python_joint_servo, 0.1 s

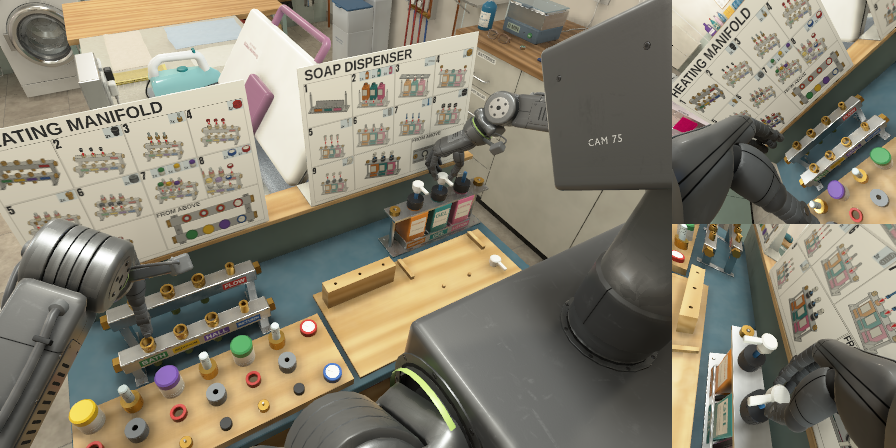R joints 93 59 -107 79 119 -47 -43, 582 -316 187, -1 -1 -100, 65 76 -1, 18, tips 13 23 104, 18 53 106, 3 54 105, -10 47 102, -23 49 91. L joints 137 96 -117 134 77 -79 39, 401 347 332, 0 0 -100, -100 0 0, 81, tips 13 10 103, 18 -89 104, 3 -90 105, -11 -90 102, -24 -88 86. Torso joints 831. Base. Camera -13 275 794, 64 -33 -69, -46 -89 1
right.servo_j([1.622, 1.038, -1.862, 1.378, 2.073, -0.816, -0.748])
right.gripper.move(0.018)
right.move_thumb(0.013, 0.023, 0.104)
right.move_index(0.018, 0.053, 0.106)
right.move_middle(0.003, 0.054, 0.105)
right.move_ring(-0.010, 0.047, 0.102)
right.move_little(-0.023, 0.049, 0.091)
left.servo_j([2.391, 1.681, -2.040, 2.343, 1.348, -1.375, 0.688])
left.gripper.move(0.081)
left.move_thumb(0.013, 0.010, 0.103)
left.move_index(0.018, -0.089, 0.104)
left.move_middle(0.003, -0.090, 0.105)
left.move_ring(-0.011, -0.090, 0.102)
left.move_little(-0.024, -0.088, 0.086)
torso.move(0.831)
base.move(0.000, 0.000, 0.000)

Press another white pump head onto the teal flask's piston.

right.servo_j([1.623, 1.041, -1.862, 1.383, 2.072, -0.815, -0.746])
right.gripper.move(0.016)
right.move_thumb(0.013, 0.022, 0.104)
right.move_index(0.018, 0.054, 0.106)
right.move_middle(0.003, 0.055, 0.105)
right.move_ring(-0.010, 0.048, 0.102)
right.move_little(-0.023, 0.050, 0.091)
left.servo_j([2.392, 1.685, -2.039, 2.346, 1.348, -1.377, 0.688])
